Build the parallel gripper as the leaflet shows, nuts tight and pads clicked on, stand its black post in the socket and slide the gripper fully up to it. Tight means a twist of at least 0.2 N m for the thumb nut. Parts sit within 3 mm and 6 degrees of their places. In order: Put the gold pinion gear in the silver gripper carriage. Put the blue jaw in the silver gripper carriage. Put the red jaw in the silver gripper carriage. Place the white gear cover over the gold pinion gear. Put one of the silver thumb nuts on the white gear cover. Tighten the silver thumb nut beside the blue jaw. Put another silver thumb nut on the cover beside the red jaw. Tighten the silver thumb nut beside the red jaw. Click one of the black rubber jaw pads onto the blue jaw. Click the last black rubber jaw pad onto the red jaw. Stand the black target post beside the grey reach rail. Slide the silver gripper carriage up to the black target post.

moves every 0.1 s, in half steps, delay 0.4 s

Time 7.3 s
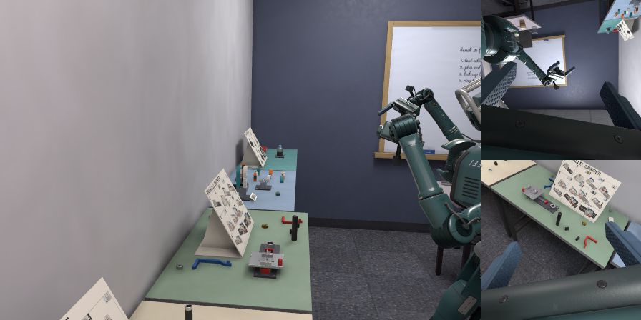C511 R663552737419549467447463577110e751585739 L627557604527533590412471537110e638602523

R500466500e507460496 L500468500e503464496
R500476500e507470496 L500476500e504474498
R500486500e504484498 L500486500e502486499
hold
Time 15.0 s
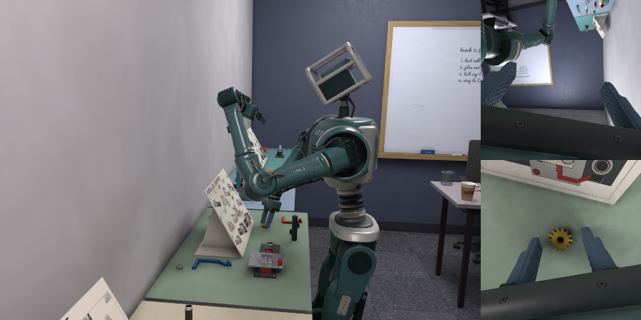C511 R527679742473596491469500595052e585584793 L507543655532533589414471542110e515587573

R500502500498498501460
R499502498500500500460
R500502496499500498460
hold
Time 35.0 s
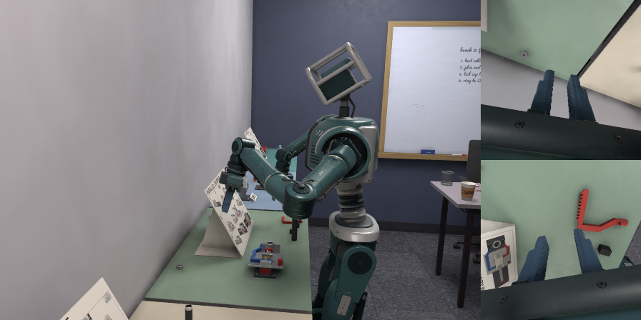C511 R548657762493600503599506512034e608566795 L483612598472596498509500400019e539586543

hold
R500500500
hold
hold
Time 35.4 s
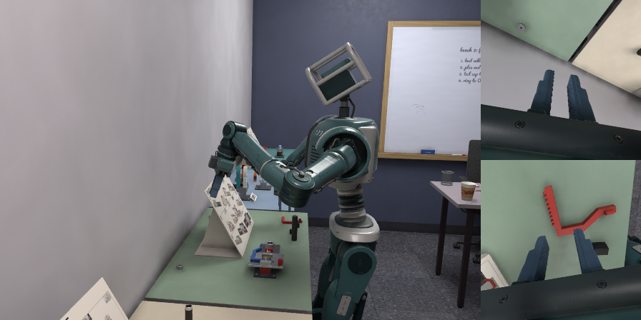C511 R553668760500600500599500490034e605569795 L477602593468595497514502401019e538582542

R494526505
R487552511498498501500
R489560510
R495550504
R500528500501500502500
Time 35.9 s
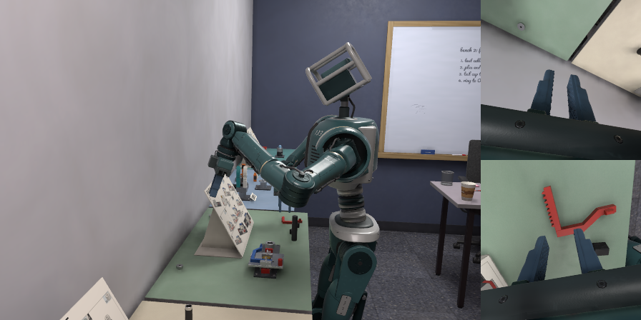C511 R553668760500600500599500489034e604570795 L477602593468595497514502401019e538582542

hold
hold
R500500500
R500500500500500500466
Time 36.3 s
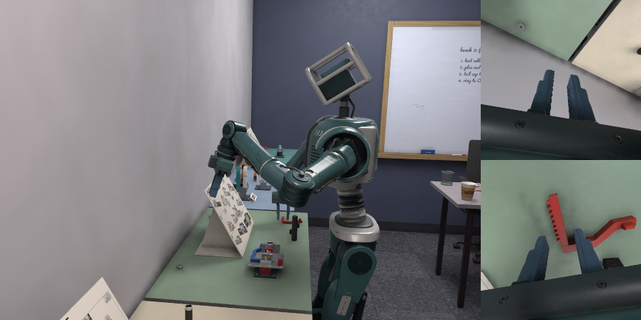C511 R551679762500600499600500490034e599575795 L477602593468595497514502401019e538582542

hold
R500500500
hold
hold
hold
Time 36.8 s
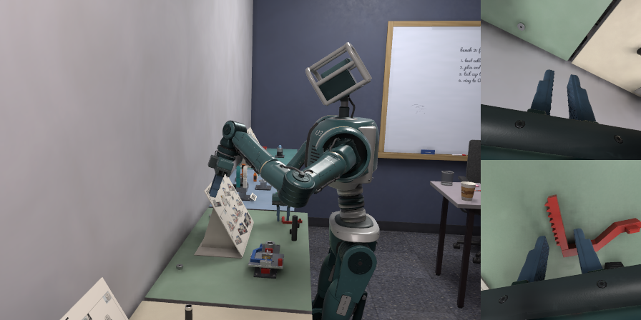C511 R551680762499600500600501490034e599576795 L477602593468595497514502401019e538582542

hold
hold
R500484500
R497466495500498500500
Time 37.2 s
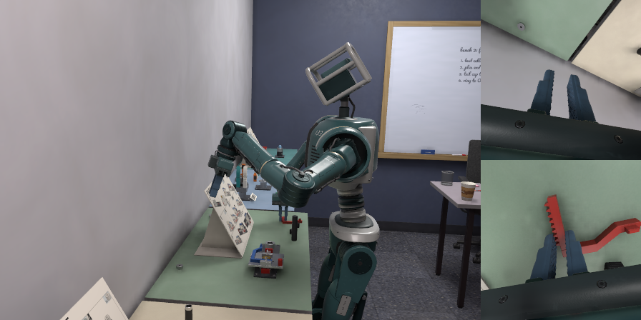C511 R551680762499600500600501490013e599576795 L477602593468595497514502401019e538582542

R481450469504486505500
R465444442508474507500
R451448419508468512500
R447458415508466516500e444534494
R444464409507466519500
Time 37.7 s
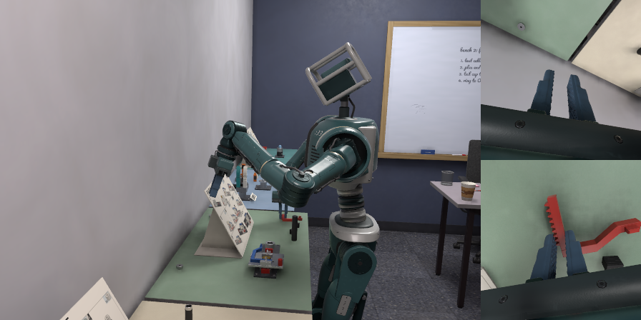C511 R551675761499600500600501492013e600574795 L477602593468595497514502401019e538582542

R443466407506466522500
R442468404504466522500 L500500500
R443468406503466519500
R448470403499466512500e413538464
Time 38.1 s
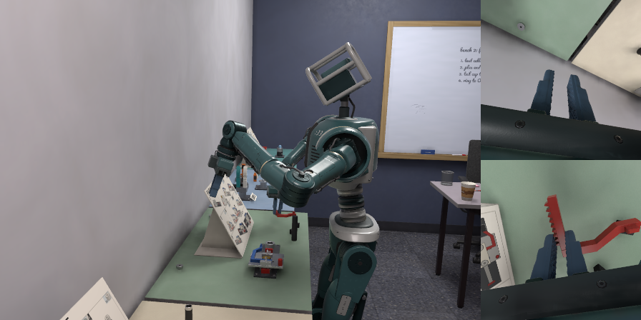C511 R539664742487599505598512518013e590581794 L477602593468595497514502401019e538581542

R452472401498466505500e407532456
R459474398498466501500e406528448
R466478394498466501500e408526440
R475482390496466502500e414524433
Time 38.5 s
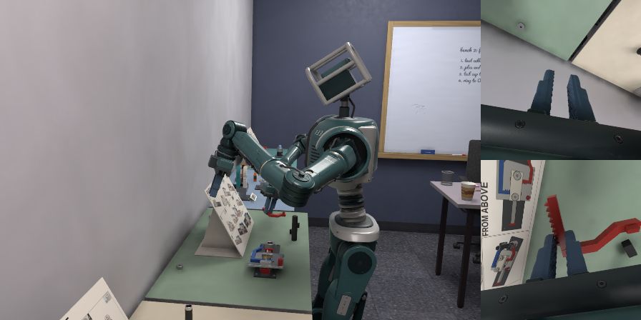C511 R527657721473596502588524542013e573591788 L477602593468595497514502401019e538581542

R485486387497466504500e419524426
R496492388499466503500e425522421
R503496389498466501500e434520415
R512500389501466497500e438518410
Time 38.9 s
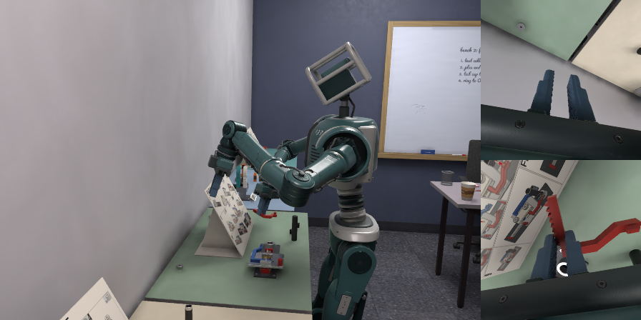C511 R520653702473596495577525559013e558595779 L477602593468595497514502401019e538581542

R520504390502466495500e443514401
R527506391507466488500
R527508396512466483500
R527508396514466484500
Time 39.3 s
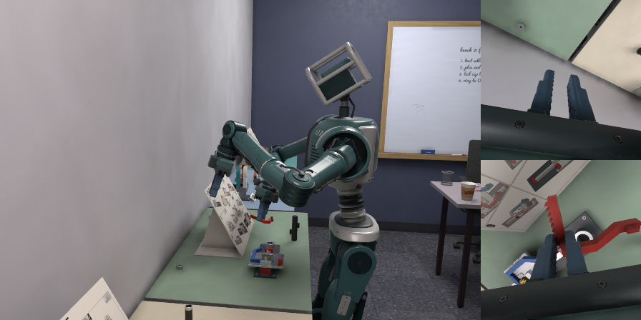C511 R520651675475596487557526578013e538601758 L477602593468595497514502401019e538581542

R526512394515466486500
R524516395515468486500
R523522402514470488500
R519532426510474493500
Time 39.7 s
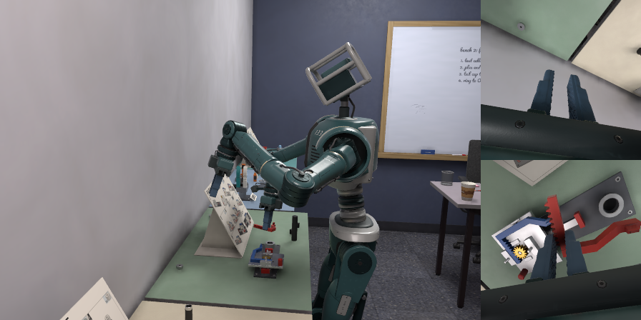C511 R525653655487599488541516590013e530602740 L477602593468595497514502401019e538581542

R511538454505482496500
R504528480501490497500
hold
hold
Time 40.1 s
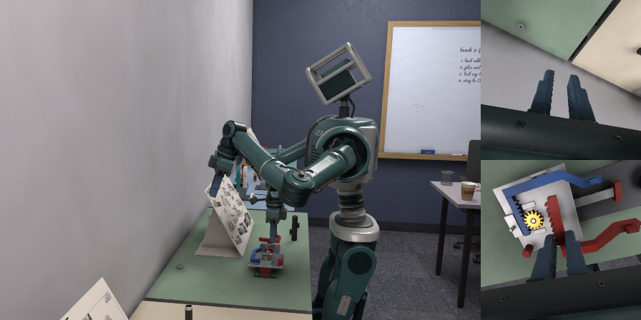C511 R531656633499600498520502598013e527602713 L477602593468595497514502401019e538581542

hold
R502514499500502500500
R504528500502504499500
R504522500
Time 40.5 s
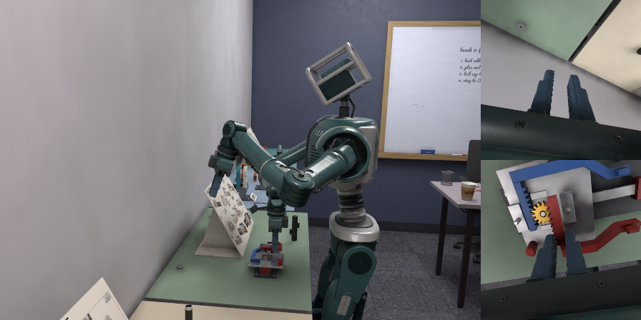C511 R532661629501600499513501599013e529604705 L477602593468595497514502401019e538581542

hold
hold
R498504501
R498508501498500501500
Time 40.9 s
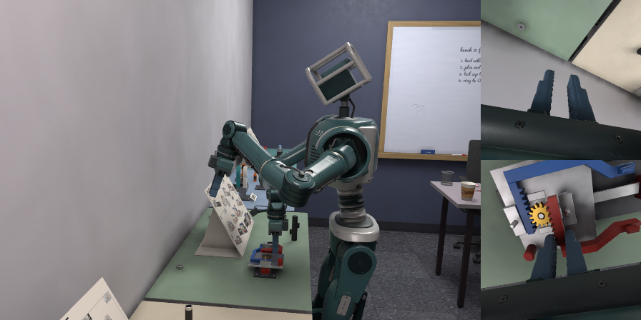C511 R533665629501600500515500599013e529605705 L477602593468595497514502401019e538581542

R500510500
R500508500
hold
hold
hold
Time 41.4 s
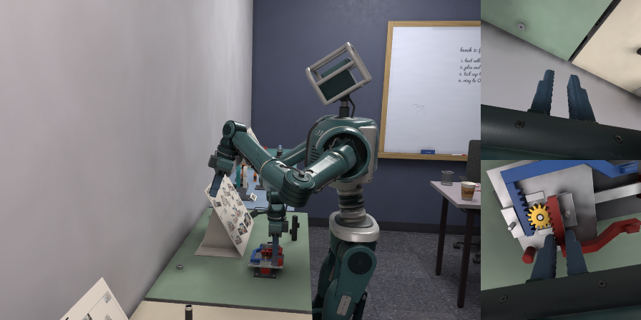C511 R532666629501600499515501599013e530606705 L477602593468595497514502401019e538581542

R500508500
R500518500500500500510
R502514499500500500506
hold
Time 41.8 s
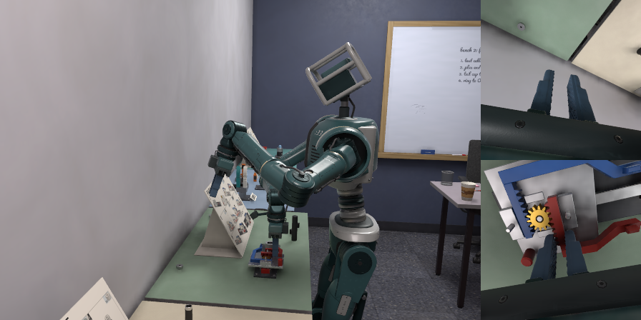C511 R532667629501600499515501599013e530606705 L477602593468595497514502401019e538581542

R500500500
hold
hold
R500480500
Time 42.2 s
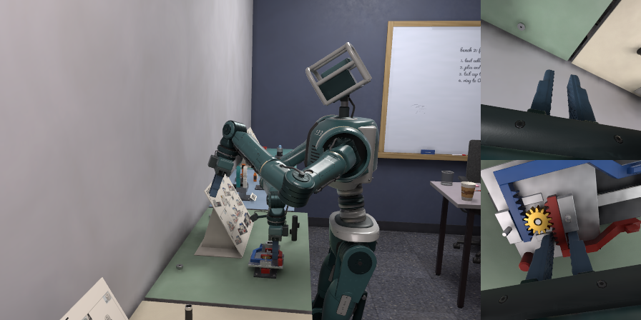C511 R532669629501600499515501599019e530607705 L477602593468595497514502401019e538581542

R499460507500498500540
R494452538495496504540
R488458575490494512540
R482470600487492515534
R481478607486492518500
